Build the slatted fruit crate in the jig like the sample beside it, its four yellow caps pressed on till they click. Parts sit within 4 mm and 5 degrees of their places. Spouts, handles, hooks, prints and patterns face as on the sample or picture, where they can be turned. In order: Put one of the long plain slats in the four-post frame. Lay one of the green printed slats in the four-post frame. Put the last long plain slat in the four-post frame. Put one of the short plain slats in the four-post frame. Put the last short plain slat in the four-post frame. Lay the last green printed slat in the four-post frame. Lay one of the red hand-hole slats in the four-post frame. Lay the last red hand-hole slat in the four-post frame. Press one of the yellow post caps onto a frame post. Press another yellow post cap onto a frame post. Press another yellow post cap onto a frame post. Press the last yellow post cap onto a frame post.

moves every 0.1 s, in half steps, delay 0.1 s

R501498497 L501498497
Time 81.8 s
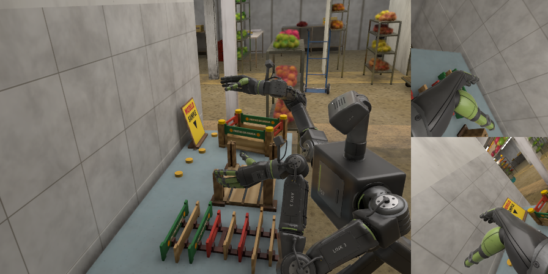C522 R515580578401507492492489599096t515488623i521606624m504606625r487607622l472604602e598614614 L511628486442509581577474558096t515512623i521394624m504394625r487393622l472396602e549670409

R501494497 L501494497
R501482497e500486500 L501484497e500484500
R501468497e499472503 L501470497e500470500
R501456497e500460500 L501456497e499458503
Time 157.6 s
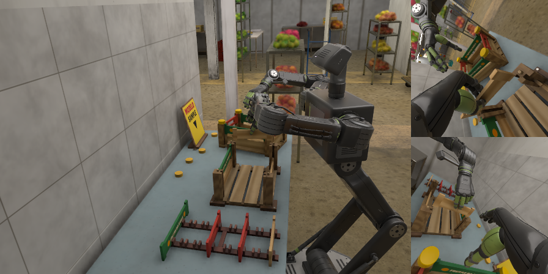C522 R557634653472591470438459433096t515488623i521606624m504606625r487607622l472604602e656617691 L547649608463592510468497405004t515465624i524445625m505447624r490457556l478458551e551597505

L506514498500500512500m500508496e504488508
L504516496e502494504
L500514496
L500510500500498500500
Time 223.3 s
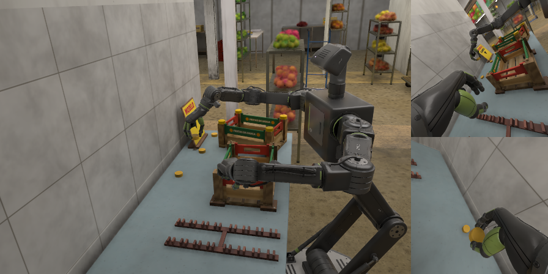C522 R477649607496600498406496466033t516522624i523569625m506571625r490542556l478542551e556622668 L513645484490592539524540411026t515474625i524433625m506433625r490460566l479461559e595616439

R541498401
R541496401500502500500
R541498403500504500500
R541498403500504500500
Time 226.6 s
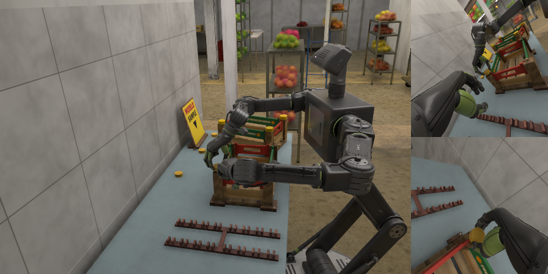C522 R501657542498600497403497474033t514522624i523568625m506571625r490543556l478542551e541622626 L513645484490592539524540412026t515474625i524433625m506433625r490460566l479461559e595616439

R502504502
hold
hold
hold
R502502504
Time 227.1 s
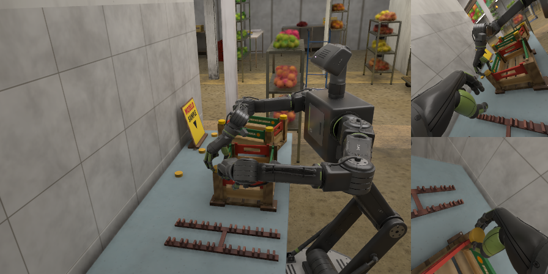C522 R501659542498600497403497474033t514522624i523568625m506571625r490543556l478542551e541623626 L513645484490592539524540412026t515474625i524433625m506433625r490460566l479461559e595616439

R502510504
R504522502
R504530502t506544480
R502532504
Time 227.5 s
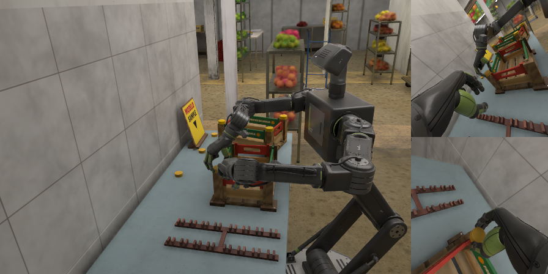C522 R501660542497600496404496474032t514522624i523568625m506571625r490543556l478542551e541624626 L514645484490592539524540411026t515474625i524433625m506433625r490460566l479461559e595616439

R502530504
R502530504
R502528504
R502514504
R504500504
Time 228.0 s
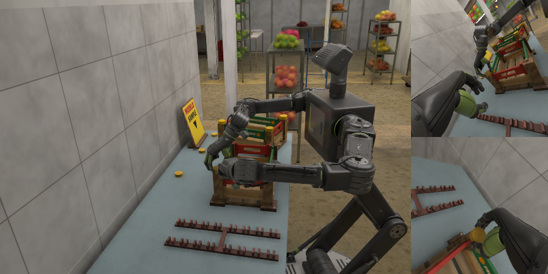C522 R501661542497600496404496474032t514522624i523568625m506570625r490543556l478542551e541624626 L514645484490592539524540412026t515474625i524433625m506433625r490460566l479461559e594616439

R504498504
R504498504
hold
hold
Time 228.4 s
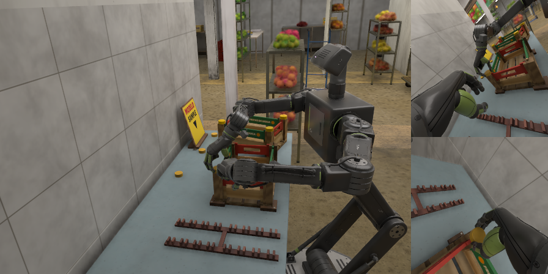C522 R501660542498600496404497474033t514522624i523568625m506570625r490543556l478542551e541624626 L513646484491592539524540412026t515474625i524433625m506433625r490460566l479461559e595616439

R504494504
R502490504
R502488504
hold
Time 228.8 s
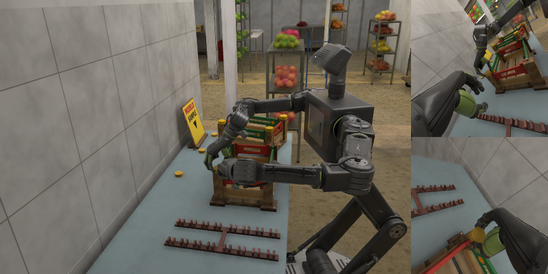C522 R501660542498600497404497474033t514522624i523568625m506571625r490543556l478542551e541624626 L513645484490592539524540412026t515474625i524433625m506433625r490460566l479461559e595616439

R504488502
hold
hold
hold
R504496502t503524494i499488497m500487496
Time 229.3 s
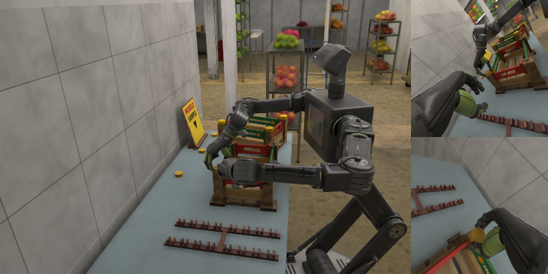C522 R501660542498600497404498474033t514522624i523568625m506571626r490543556l478542551e541624626 L513645484490592539524540412026t515474625i524433625m506433625r490460566l479461559e595616439

R504500502t500501500i500499500m500499500
Rt500498500i500502500m500502500
R504494502t500497500i499504500m500504500
R502474504t501491499i499510499m500509499r500499502l500499501e498478494
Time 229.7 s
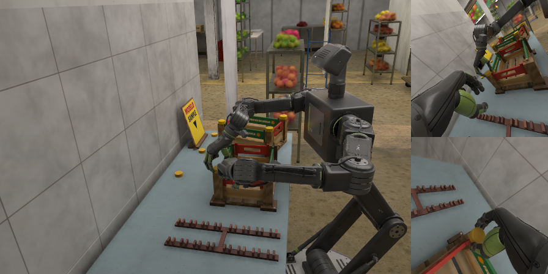C522 R501660542498600496404497474037t514520624i524570626m506573626r490543556l478542551e541624626 L513645484490592539524540412026t515474625i524433625m506433625r490460566l479461559e595616439

R502452510t501487499i500515499m500514498r500500504l501497503
R501446540500508500500t501491500i500511500m500508499r500499504l501498505
R501456574500516500500t500497501i501504500
R501474596500520500500t500501501m500498500r500497504l500500502
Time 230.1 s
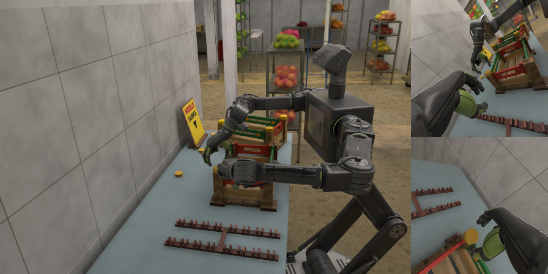C522 R501650547498600497403497478062t515508624i523585625m506585625r490542560l479539554e541618632 L513645484490592539524540412026t515474625i524433625m506433625r490460566l479461559e595616439

R501490606500522500500r500498504l500501503
R500498608500522500500r500499504e519502574
R501500606502522500500r500500502l500500503e523498572
R503498606502524500500r500500502e527498570
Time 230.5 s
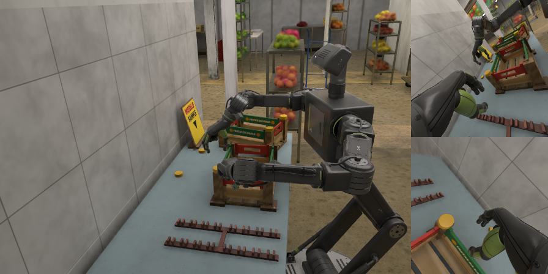C522 R501648568497600497400497492059t515510624i524583625m506584625r490540564l478540557e544618645 L513645484490592539524540411026t515474625i524433625m506433625r490460566l479461559e595616439

R503498606500524500500e531502568
R501498606500522498500e535502566
R501498606502522498500l501500501
R500498608502522500500
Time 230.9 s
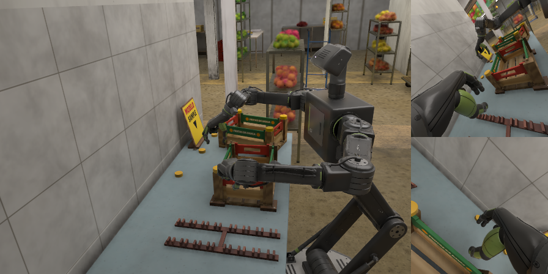C522 R501648591497600498401497510059t515510624i524583625m506583625r490540566l478539559e552619661 L513645484490592539524540412026t515474625i524433625m506433625r490460566l479461559e595616439

R500500608502522500500
R501500606500522500500
R501498606500524500500
R501498606502524500500e549494549
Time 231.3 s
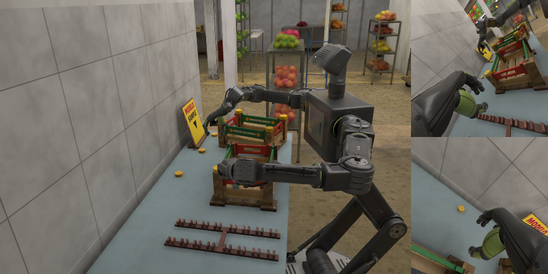C522 R501649615496600499404497527059t515510624i524583625m506583625r490540566l479539560e562620675 L513645484490592539524540412026t515474625i524433625m506433625r490460566l479461559e595616439

R499498606502522500500
R499498606500522500500
R501498606500524500500
R501500606502524500500
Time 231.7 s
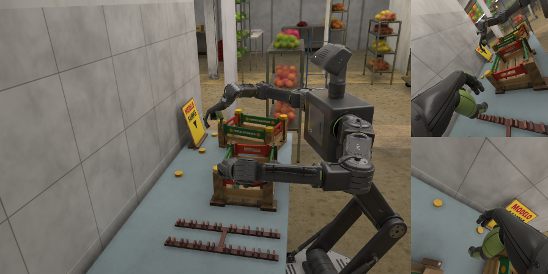C522 R500648638496600500410497544059t515510624i524583625m506583625r490540566l479539560e573619685 L513645484490592539524540412026t515474625i524433625m506433625r490460566l479461559e595616439

R499500606502522500500
R499498606500522500500
R501496606500524500500
R501498606502522500500e528492516
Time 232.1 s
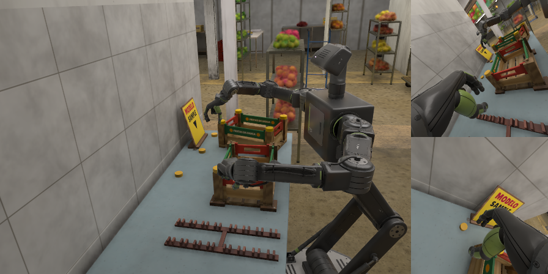C522 R500649662497600501419497559059t515510624i524583625m506583625r490540566l479539560e583620691 L513645484490592539524540411026t515474625i524433625m506433625r490460566l479461559e595616439

R501498606502522500500
R501498606502524500500
R501500606502524500500
R501502604502522502500
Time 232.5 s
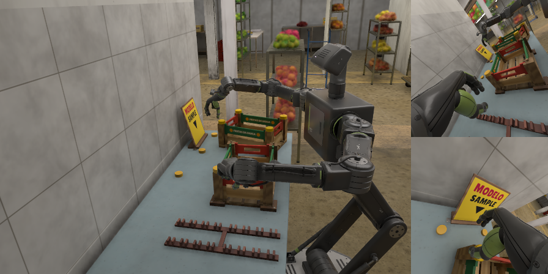C522 R500649686498600502431497572059t515510624i524583625m506583625r490540566l479539560e589619693 L513645484490592539524540411026t515474625i524433625m506433625r490460566l479461559e595616439

R501506604502522502500
R501518602500522500500
R501530598500522500500
R499548588502520502500 L502498500
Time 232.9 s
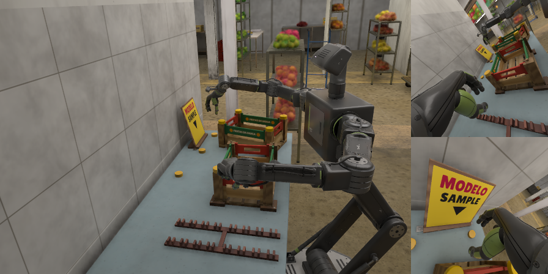C522 R499652712498600502446498584059t515510624i524583625m506583625r490540566l479539560e589620694 L513645484490592538524540411026t515474625i524433625m506433625r490460566l479461559e595616439

R499564578502516502500
R501580562502514500500e490514494
R501590544502510500500e486514494
R500592528502506502500
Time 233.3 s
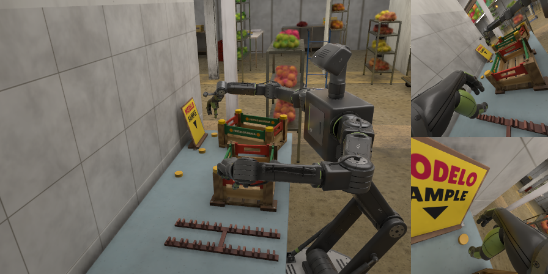C522 R499665727499600503456497590059t515510624i524583625m506583625r490540566l479539560e588622693 L513645484490592538524540411026t515474625i524433625m506433625r490460566l479461559e595616439

R502588516502504502500
R502578504
R502564500
R502542500
